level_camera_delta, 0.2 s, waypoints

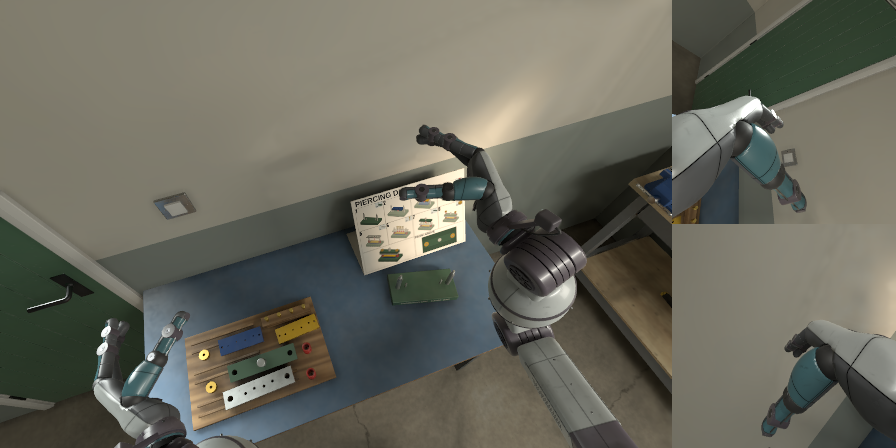R 134 448 424, -94 0 34, 34 -5 94, 119, tips 21 -14 152, 30 130 154, 6 130 155. L -340 570 176, 1 0 100, 95 -31 -1, 119, tips 21 14 152, 30 -130 154, 6 -130 154. Base. Camera 1156, -2 83 55, 100 3 0

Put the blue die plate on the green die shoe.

R501500500t500500500i500500500m500500500 L500499501t500500500m500500500 B505469522
